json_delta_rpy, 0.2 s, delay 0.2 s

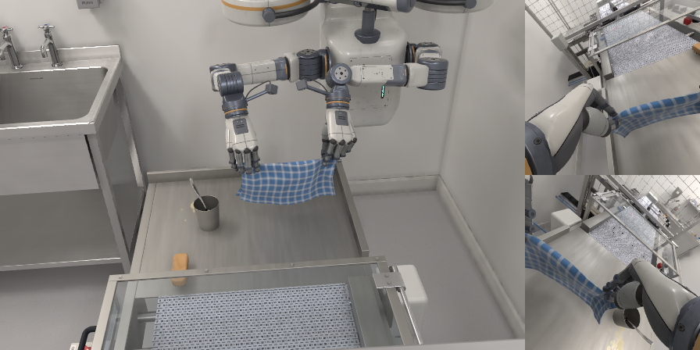R 473 -379 1061, -1 7 -100, 99 13 0, 0, tips 16 39 125, 26 48 125, 3 49 126, -12 47 122, -28 49 110. L 463 -188 1060, 4 -25 -97, -99 -17 0, 0, tips 16 -36 125, 17 -50 125, 6 -45 63, -10 -43 56, -22 -42 51. Camera 1611 -376 1837, -82 2 -58, 5 100 -5

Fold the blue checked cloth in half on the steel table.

{}
